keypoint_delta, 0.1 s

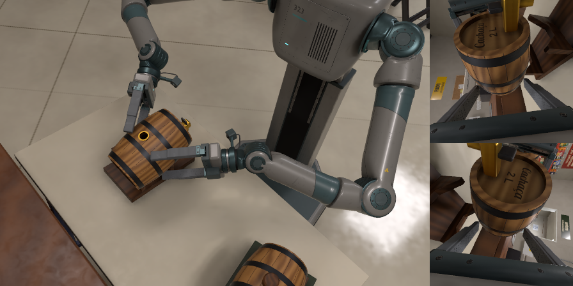R -153 906 733, -15 34 -93, -5 -94 -34, 116. L -67 919 645, -98 21 -2, 20 96 19, 116. Base. Camera 1101, 7 78 62, 100 -8 0

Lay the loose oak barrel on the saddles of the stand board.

R502506511491478482502482506 L488501517488482500506486516 B500500500
